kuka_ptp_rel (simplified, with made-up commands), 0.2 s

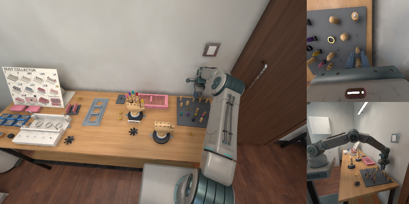R joints 18 67 20 57 -21 59 -88, 730 -99 69, 0 0 -100, 100 1 0, 18. Torso joints 555. Base. Camera 1 158 784, 66 7 -75, 10 -99 0

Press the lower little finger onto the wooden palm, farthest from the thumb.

PTP_REL {A1 -0.05, A2 0.84, A3 -0.20, A4 0.14, A5 -0.16, A6 -1.01, A7 0.10}
